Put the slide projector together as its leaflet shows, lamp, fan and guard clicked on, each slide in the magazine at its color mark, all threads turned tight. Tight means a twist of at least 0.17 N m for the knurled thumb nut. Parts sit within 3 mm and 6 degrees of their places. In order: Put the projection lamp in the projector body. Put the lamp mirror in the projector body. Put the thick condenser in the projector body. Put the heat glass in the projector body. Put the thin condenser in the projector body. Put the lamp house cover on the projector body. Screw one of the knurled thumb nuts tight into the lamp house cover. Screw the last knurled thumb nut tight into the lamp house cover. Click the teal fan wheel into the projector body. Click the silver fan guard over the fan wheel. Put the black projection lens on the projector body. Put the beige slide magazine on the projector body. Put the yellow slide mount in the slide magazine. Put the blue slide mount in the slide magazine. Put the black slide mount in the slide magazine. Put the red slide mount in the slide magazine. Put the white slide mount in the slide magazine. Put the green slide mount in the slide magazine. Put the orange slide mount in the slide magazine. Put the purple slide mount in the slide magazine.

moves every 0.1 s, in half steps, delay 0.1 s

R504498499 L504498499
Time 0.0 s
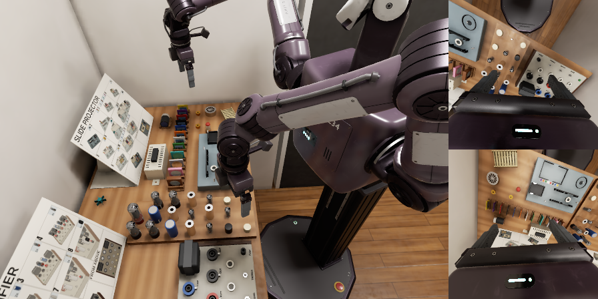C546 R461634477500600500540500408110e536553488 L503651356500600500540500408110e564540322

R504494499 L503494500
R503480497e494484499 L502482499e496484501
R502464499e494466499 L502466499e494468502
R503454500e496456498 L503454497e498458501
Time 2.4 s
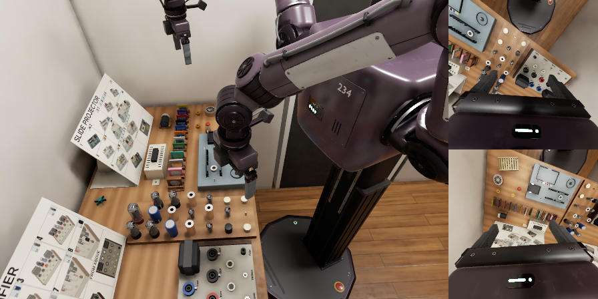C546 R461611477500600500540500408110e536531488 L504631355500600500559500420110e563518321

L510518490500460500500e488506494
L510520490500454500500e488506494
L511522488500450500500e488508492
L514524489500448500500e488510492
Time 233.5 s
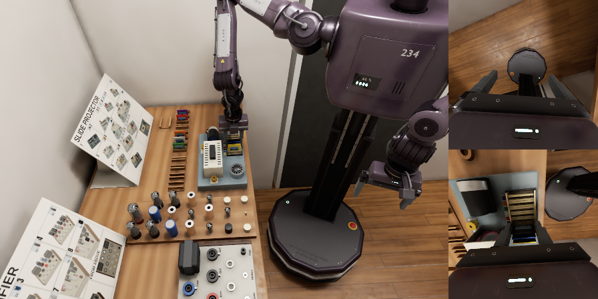C546 R503694451500600500600500505049e502564495 L605666361500600500407500537110e642532347

hold
hold
hold
hold
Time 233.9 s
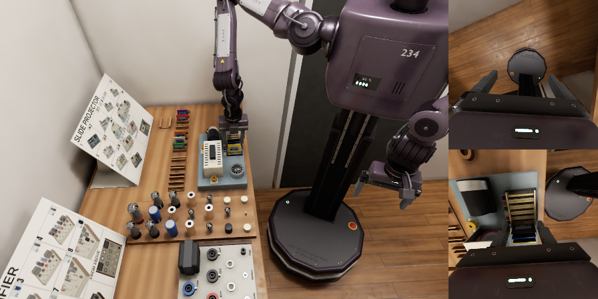C546 R503694451500600500600500505059e502564495 L605666361500600500407500537110e642532347

hold
hold
R503484503
R503468503
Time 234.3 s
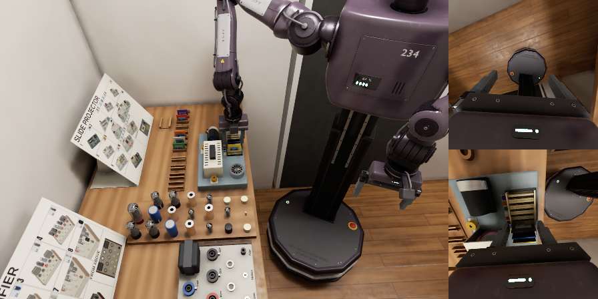C546 R503693451500600500600500505059e503563496 L605666361500600500407500537110e642532347

R498452507
R489442514
R464456535
R440476556500500500505
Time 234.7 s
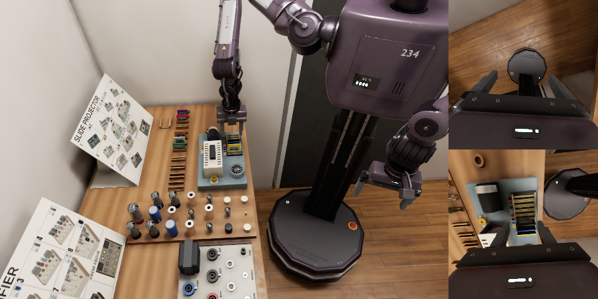C546 R499683455500600500600500505059e511555500 L605666361500600500407500537110e642532347

R426494568
R423506570e507498505
R423508570
R424508569
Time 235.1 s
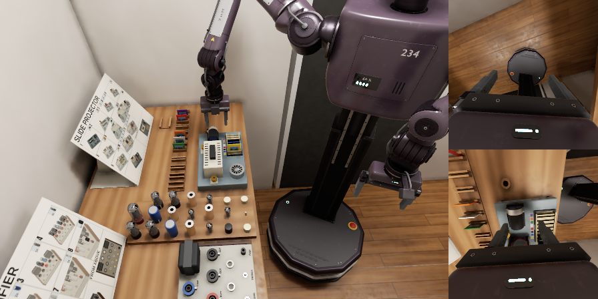C546 R479683472500600500600500505064e513553501 L605666361501600500407500537110e642532347

R426508570
R426508570
R426508570
R424510572
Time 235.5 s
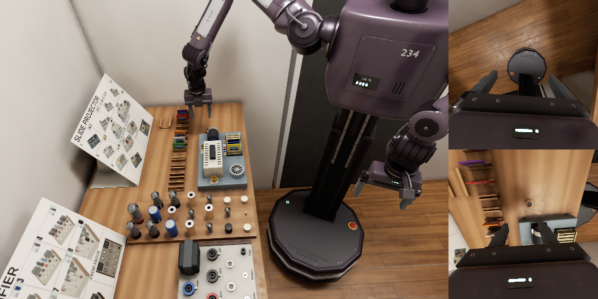C546 R464685485500600500600500505064e509556499 L605666361500600500407500537110e642532347

R423510570500502503500
R426512568
R432522562
R442534555
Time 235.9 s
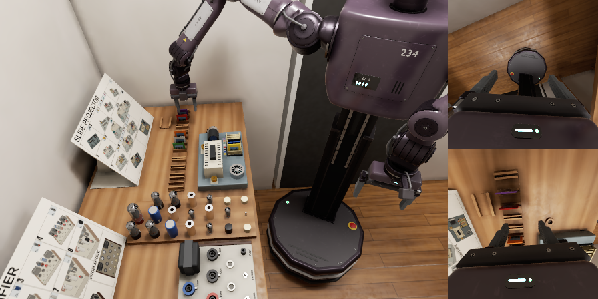C546 R447689500500600500600500504064e502564495 L605666361500600500407500537110e642532347

R464536535
R486530514
R498514504
hold
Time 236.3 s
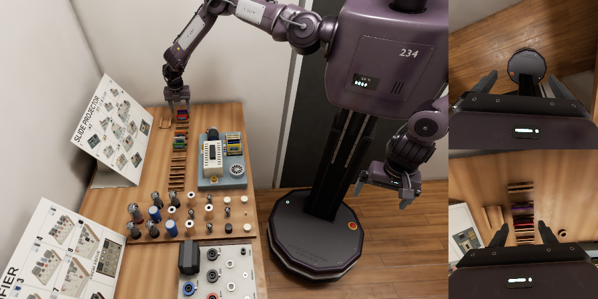C546 R442696505500600500600500504064e498571492 L605666361500600500407500537110e642532347

hold
R503498500
R501500502
R501508502
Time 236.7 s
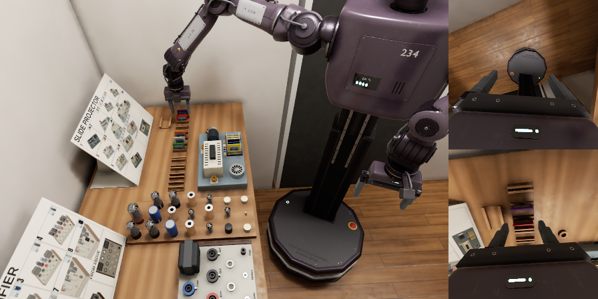C546 R442696505499600500600501504064e498571492 L605666361500600500407500536110e642532347

R503516500
R503524500
R503526500
R504524502
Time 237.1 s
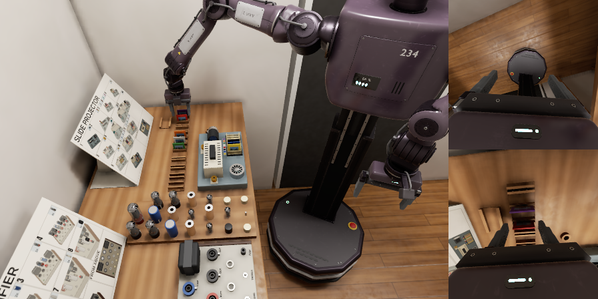C546 R442702505499600500600501504064e496575490 L605666361500600500407500537110e642532347

R504518502
R503508500500500500500
hold
R503498500
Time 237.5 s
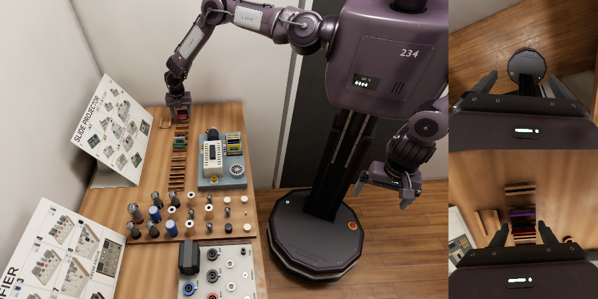C546 R442704505500600500600500504064e495577489 L605666361500600500407500537110e642532347

R503498500500500500474
hold
hold
hold
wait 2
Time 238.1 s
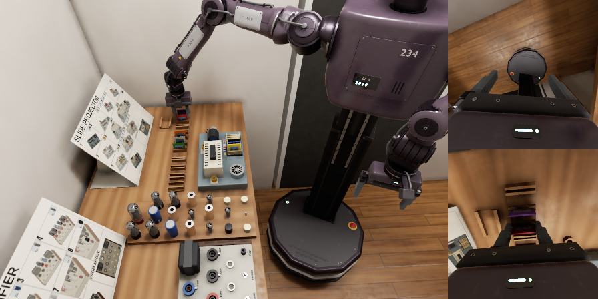C546 R442704505500600500600500504049e495577489 L605666361500600500407500537110e642532347

hold
R503498500
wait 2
R503484500
R503466500
R504440502
R507422499
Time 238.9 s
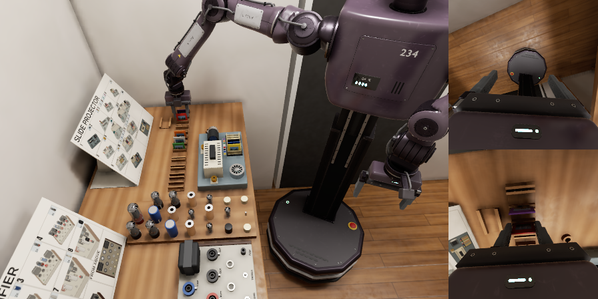C546 R442699505500600500600500504049e497572491 L605666361501600500407500537110e642532347

R517422489e530450525
R532436476
R553456457
R572474442
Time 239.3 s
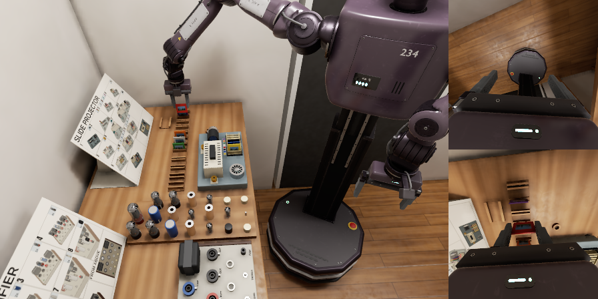C546 R449683500499600500600501504049e505560497 L605666361500600500407500537110e642532347

R579486436
R581490435
R581492435
R581494435
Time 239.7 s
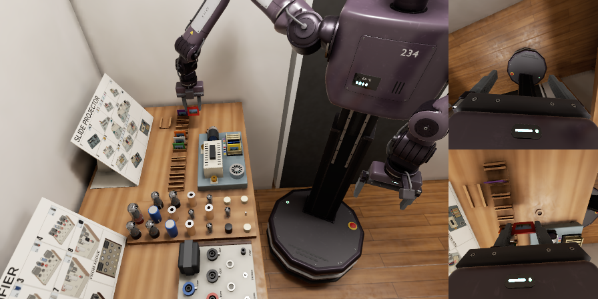C546 R464681487499600500600501504049e513552500 L605666361500600500407500536110e642532347

R582494436
R581492435e518492509
R581494435e512498508
R582494433e504502505
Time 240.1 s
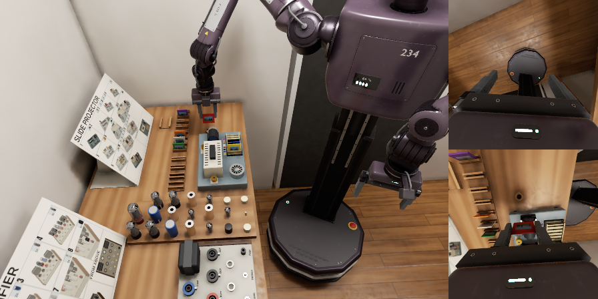C546 R484680470499600500600501504049e517550502 L605666361501600500407500537110e642532347

R581498435
R579504439
R565520447
R548536461
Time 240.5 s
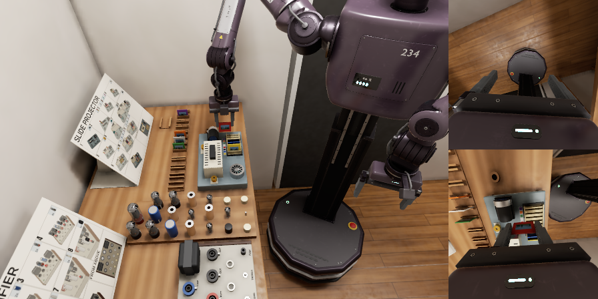C546 R498680458499600500600501504049e513553501 L605666361500600500407500537110e642532347

R528538480
R510532497
R503518503
hold
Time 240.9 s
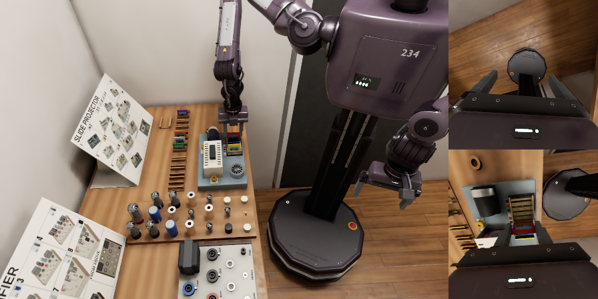C546 R503688454500600500600500504049e508558498 L605666361501600500407500537110e642532347

hold
hold
R502498499500498500500
R502500499
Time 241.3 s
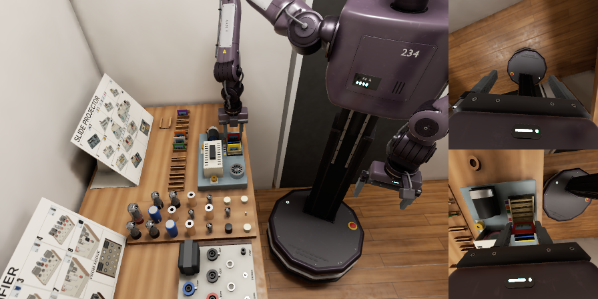C546 R503688454500600500600500505049e507558498 L605666361500600500407500537110e642532347

R503502500500498500500
R503504500
R503506500
R503508500
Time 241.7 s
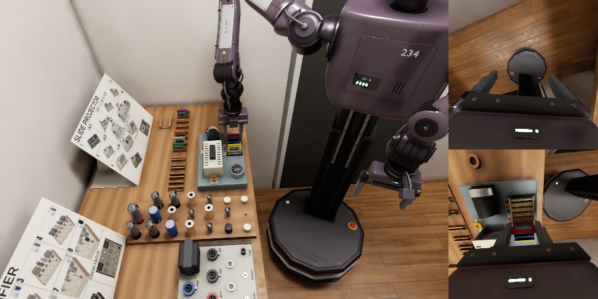C546 R503689454500600500600500506049e507559498 L605666361500600500407500537110e642532347

R503510500
R503510500
R501510502
R501508502
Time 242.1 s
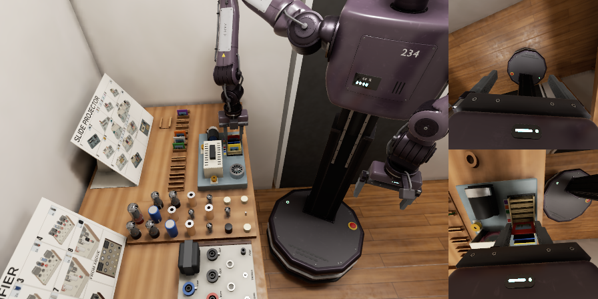C546 R503692454500600500600500506049e505561497 L605666361500600500407500537110e642532347

R503508500
R503510500
R503508500
R503504500
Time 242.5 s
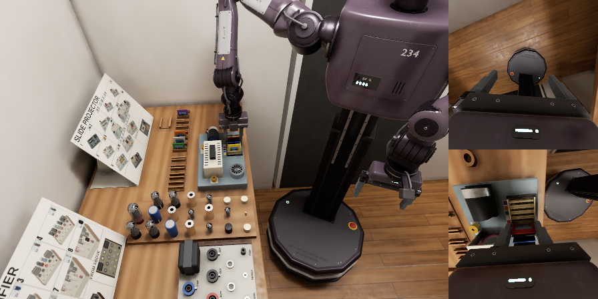C546 R503694454500600500600500506049e503562496 L605666361500600500407500537110e642532347

hold
hold
R503498500
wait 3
R503498500500500500510
hold
hold
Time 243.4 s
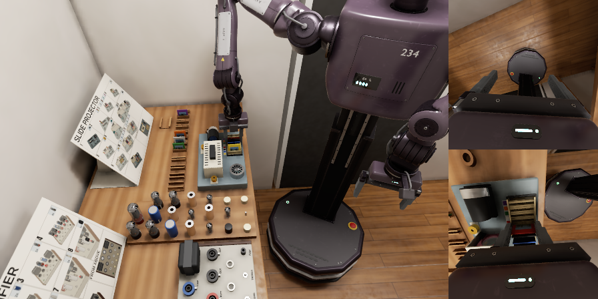C546 R503694454500600500600500506049e503562496 L605666361500600500407500537110e642532347

hold
hold
hold
hold
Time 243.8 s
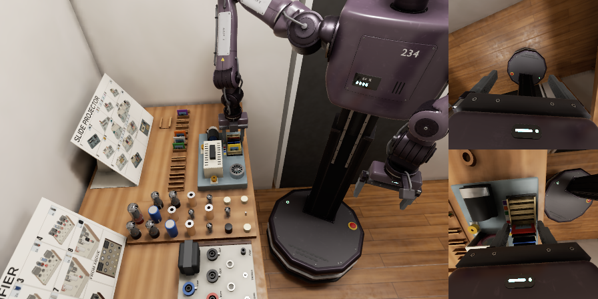C546 R503694454500600500600500506059e503562496 L605666361500600500407500537110e642532347

hold
hold
R503488503
R503474503
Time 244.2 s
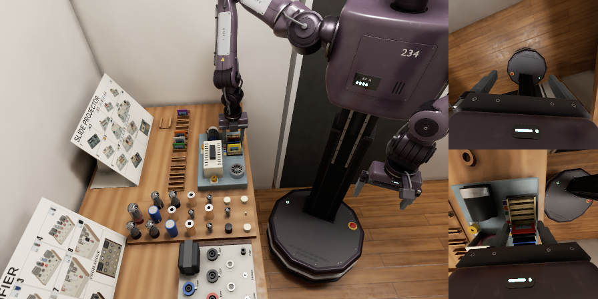C546 R503693454500600500600500506059e504562496 L605666361500600500407500537110e642532347

R498456501
R491444502
R463454509
R436472516500500500505
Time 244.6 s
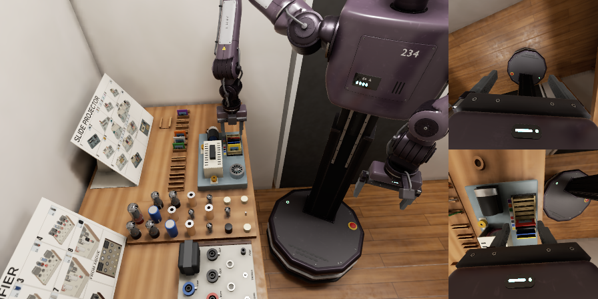C546 R499684455500600500600500506059e510555499 L605666361500600500407500537110e642532347

R418492520
R410504522
R408510523
R410510522498502501500e477526490
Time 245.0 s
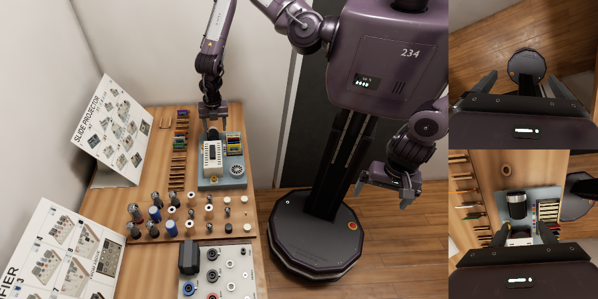C546 R477684460501600500600499505064e508556498 L605666361501600500407500537110e642532347

R412512522e476530489
R412512522e471532483
R410512522
R411516520
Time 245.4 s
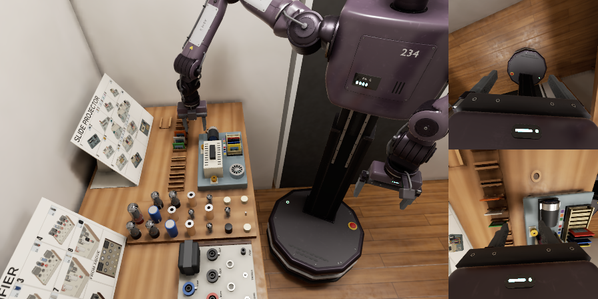C546 R459687464500600500600500505064e502563495 L605666361500600500407500537110e642532347

R421528520
R436536516
R462534510
R487526506
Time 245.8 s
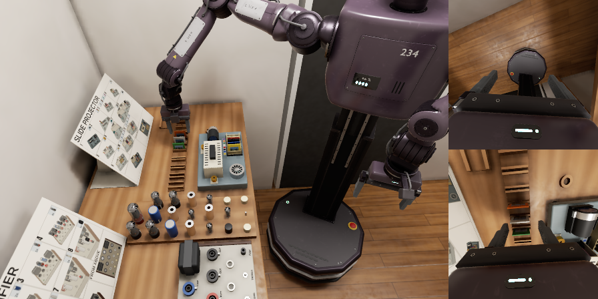C546 R444695467501600499600499505064e495572488 L605666361501600500407500537110e642532347

R500512503
hold
hold
hold
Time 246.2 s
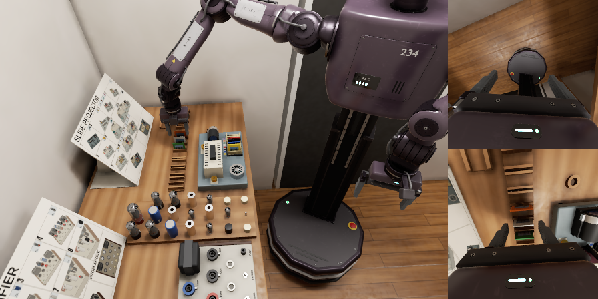C546 R444696467500600500600500505064e495573488 L605666361500600500407500537110e642532347

R501508502500502500500
R500516500
R503522500
R501524502
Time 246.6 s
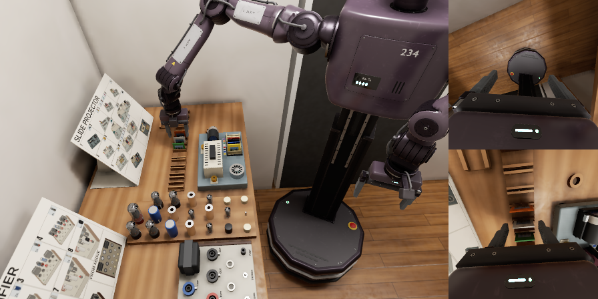C546 R444700467500600500600500504064e494575486 L605666361500600500407500537110e642532347

R503522500
R503518500
hold
hold
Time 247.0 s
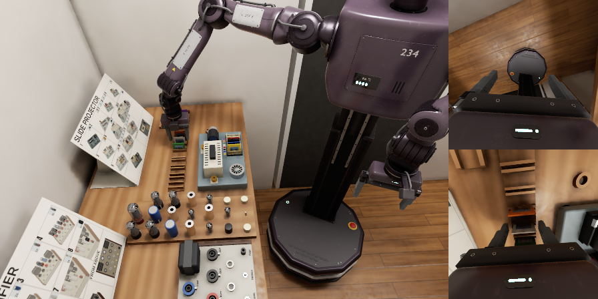C546 R443704467500600500600500504064e492578485 L605666361500600500407500537110e642532347

R504498502
R503498500500500500474
hold
R503498500
hold
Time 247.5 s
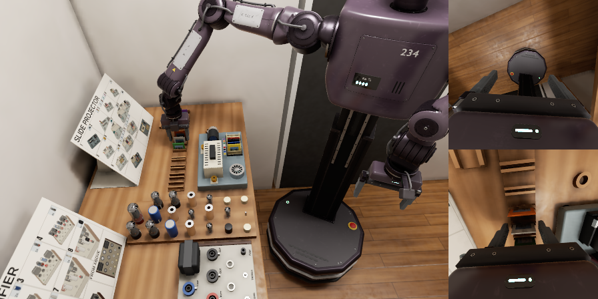C546 R443704467500600500600500504050e492578485 L605666361500600500407500537110e642532347

hold
hold
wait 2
R501482502
R501462502
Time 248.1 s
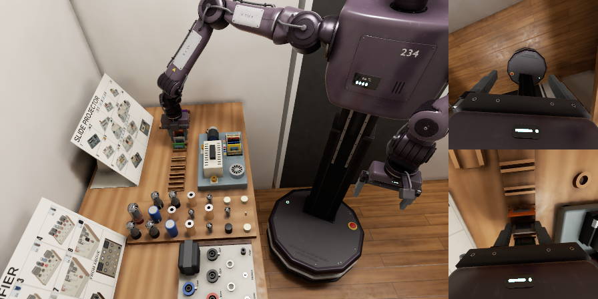C546 R443703467500600500600500504049e493577485 L605666361500600500407500537110e642532347

R503436500
R507416499
R522418498
R542434494500500500500
